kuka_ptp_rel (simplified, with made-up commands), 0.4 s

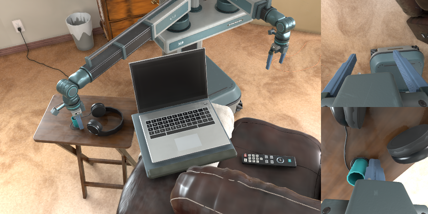R joints 67 174 174 0 -90 -156, 346 -859 633, 0 -1 -100, 100 -1 0, 0. L joints 0 3 23 0 -90 0, 476 172 634, 0 0 -100, 0 -100 0, 80. Torso joints 383. Camera 1334 -925 1734, -61 29 -74, 48 88 -5

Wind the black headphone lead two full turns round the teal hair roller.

R: PTP_REL {A1 -0.09, A2 -1.1, A3 -1.1, A4 -0.04, A5 -0.01, A6 -1.46}
